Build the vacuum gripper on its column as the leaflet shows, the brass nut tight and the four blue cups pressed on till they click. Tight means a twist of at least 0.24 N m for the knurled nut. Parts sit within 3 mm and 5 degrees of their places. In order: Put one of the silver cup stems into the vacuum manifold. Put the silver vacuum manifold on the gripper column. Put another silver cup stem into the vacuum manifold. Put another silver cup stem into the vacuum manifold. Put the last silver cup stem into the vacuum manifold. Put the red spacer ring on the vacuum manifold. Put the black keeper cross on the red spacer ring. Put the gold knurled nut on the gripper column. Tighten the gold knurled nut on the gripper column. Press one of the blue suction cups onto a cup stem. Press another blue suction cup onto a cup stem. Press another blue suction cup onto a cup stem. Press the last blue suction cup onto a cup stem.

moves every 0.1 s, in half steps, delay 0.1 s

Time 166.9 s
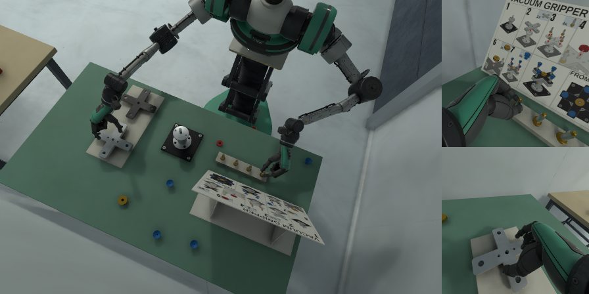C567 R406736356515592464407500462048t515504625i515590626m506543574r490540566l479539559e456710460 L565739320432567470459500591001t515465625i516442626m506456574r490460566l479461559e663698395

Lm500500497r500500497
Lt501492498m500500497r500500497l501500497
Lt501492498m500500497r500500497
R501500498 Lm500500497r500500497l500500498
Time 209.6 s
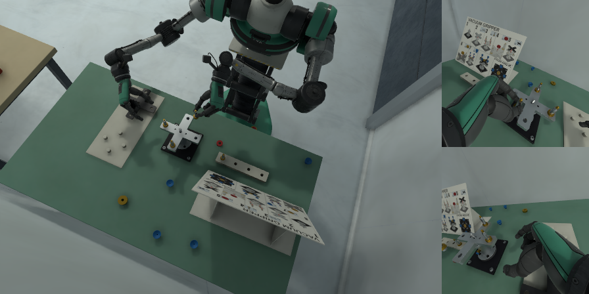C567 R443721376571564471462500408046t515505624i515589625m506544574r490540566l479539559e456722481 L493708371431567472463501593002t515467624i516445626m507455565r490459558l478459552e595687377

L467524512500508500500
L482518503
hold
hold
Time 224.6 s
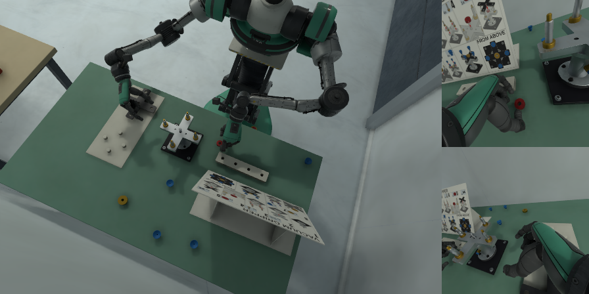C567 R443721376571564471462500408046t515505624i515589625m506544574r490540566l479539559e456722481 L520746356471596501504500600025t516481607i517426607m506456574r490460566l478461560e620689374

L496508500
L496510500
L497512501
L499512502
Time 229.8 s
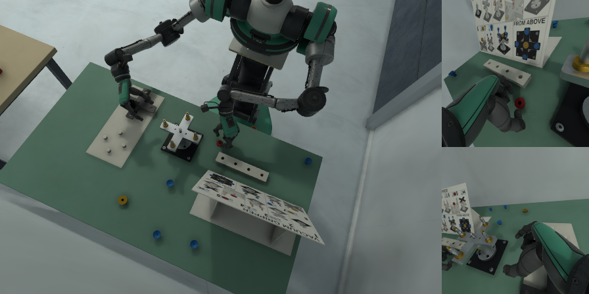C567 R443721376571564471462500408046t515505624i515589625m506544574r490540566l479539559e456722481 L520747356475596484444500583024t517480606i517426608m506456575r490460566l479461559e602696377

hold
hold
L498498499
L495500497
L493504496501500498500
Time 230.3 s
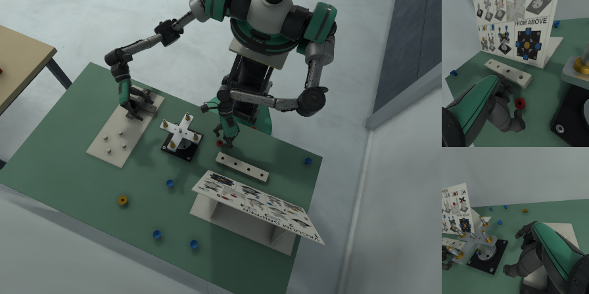C567 R443721376571564471462500408046t515505624i515589625m506544574r490540566l479539559e456722481 L520747356475596484444500583024t517480606i517426608m506456575r490460566l479461559e602696377

L495508497
L497510498
L498510499
L500510500
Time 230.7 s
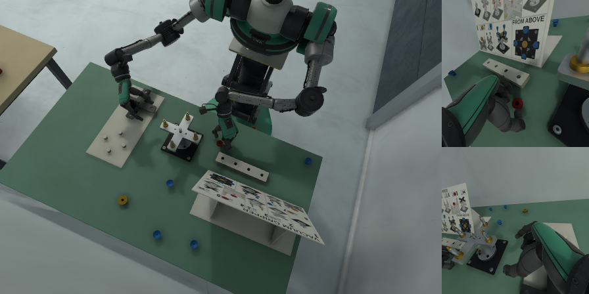C567 R443721376571564471462500408046t515505624i515589625m506544574r490540566l479539559e456722481 L519749356476596484444500583024t517480606i517426608m506456575r490460566l479461559e601696377

L500512500
L500512500
L500512500
L500510500
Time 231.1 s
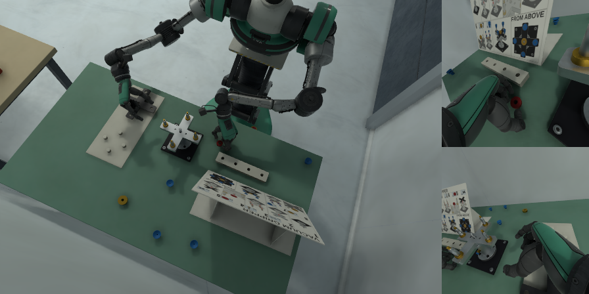C567 R443721376571564471462500408046t515505624i515589625m506544574r490540566l479539559e456722481 L519751355476596484444500583024t517480606i517426608m506456575r490460566l479461559e600698378

L502510501
L502510501
L500512500
L500510500
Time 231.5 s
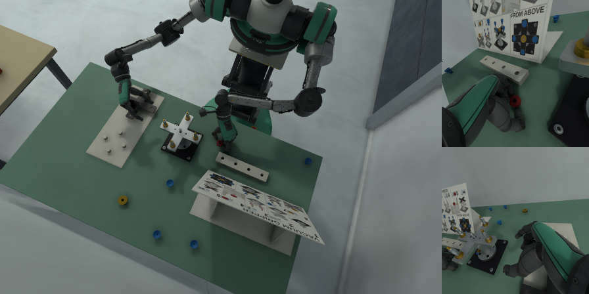C567 R443721376571564471462500408046t515505624i515589625m506544574r490540566l479539559e456722481 L519753356476596484444500583024t516480606i517426607m506456575r490460566l479461559e600699378

L500498500
Lt500500501
Li499500501
hold
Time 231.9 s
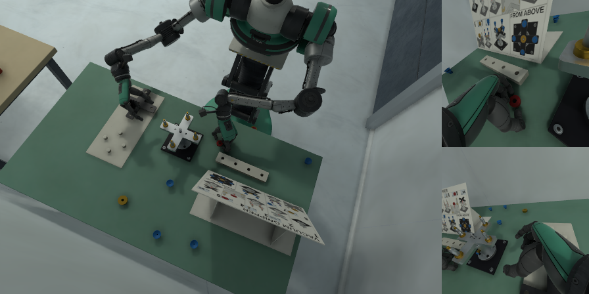C567 R443721376571564471462500408046t515505624i515589625m506544574r490540566l479539559e456722481 L519753355476596484444500583024t517480606i517426608m506456575r490460566l479461559e600699378

L502500501
hold
Lt501494500i501505500
hold
Li500505500
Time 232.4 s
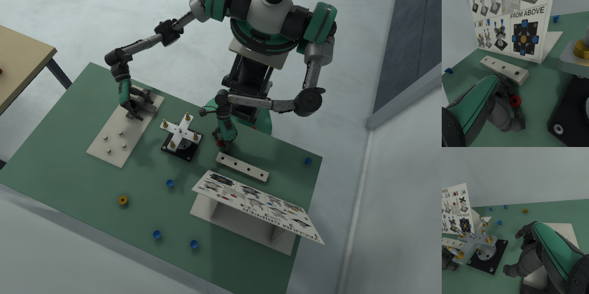C567 R443721376571564471462500408046t515505624i515589625m506544574r490540566l479539559e456722481 L519753356476596484444500583020t517478607i517429608m506456575r490460566l479461559e601699378

Li501505500
L500502500i501505500
Lt500498500i501505500
Lt499501500i500501500
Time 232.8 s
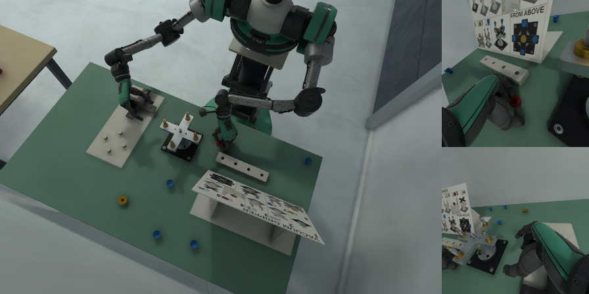C567 R443721376571564471462500408046t515505624i515589625m506544574r490540566l479539559e456722481 L519753356476596484444500583014t518475607i518435608m507456575r490460566l479461559e601699378

Lt499499499i500502499m500500498r500500499l500500499
Lt499497498i500503498m500500497r500500497l500500497
Lt500496499i500504498m500500497
Lm500500497r500500497l501499497
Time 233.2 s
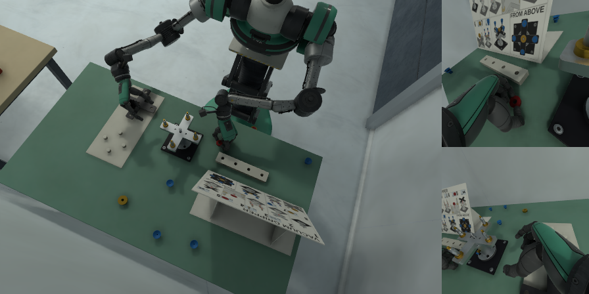C567 R443721376571564471462500408046t515505624i515589625m506544574r490540566l479539559e456722481 L519753356476596484444500583013t517473606i518435608m507456572r490460563l478461557e600699378

Lm500500497r500500497l501499498
Li501505498m500500497l501499498
Lm500500497r500500497l500500498
hold
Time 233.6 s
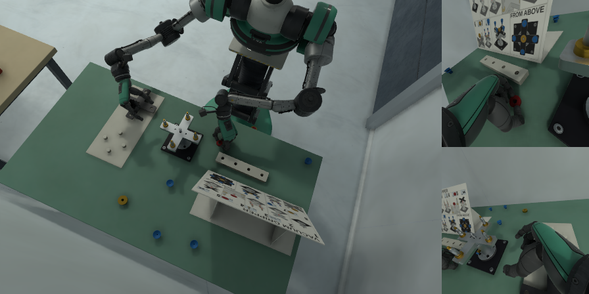C567 R443721376571564471462500408046t515505624i515589625m506544574r490540566l479539559e456722481 L519753356476596484444500583012t518473606i518435608m507456568r490460560l479460554e600699378

L500496500m500500497r500499498l500499498
L500486500
L500476500498502499500
L500466500500504500500t499500499i500504499r500499500
L497454498500506500500m500500501r500499501l500501501
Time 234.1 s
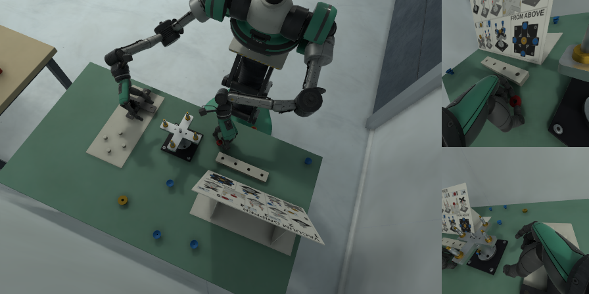C567 R443721376571564471462500408046t515505624i515589625m506544574r490540566l479539559e456722481 L519750356476596484444500583012t518473607i518435608m507456565r490459558l479459552e601697377

L490442496500508500500m500500502l500501502
L482428496500508500500e493464493
L469414493500510500500e480456494
L458406488500510500500e471452498
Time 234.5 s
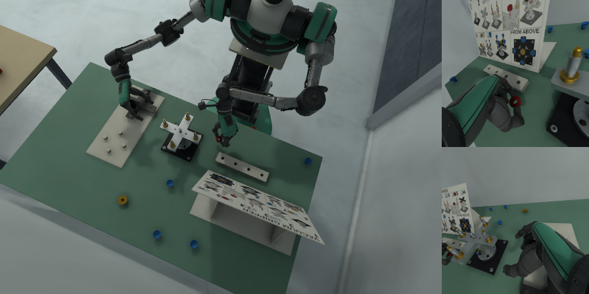C567 R443721376571564471462500408046t515505624i515589625m506544574r490540566l479539559e456722481 L516737355475596485449500586013t517474606i517435608m507456567r490458559l478460554e599690376

L451404488500508500500e460452503
L449404487500508500500e458442507
L446406488499508502500e456430510
L444408488499508502500e454434516
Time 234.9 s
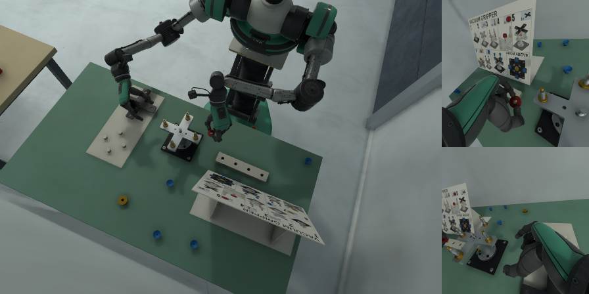C567 R443721376571564471462500408046t515505624i515589625m506544574r490540566l479539559e456722481 L506717352475596487455500589013t517474606i517435608m507456567r490458559l478460554e591678377

L438414494500510500500m500500501r500500501e447448524
L436442505502512501500e448468526
L439498523499514502500e456496522
L447540533499514502500t500498499e466518517
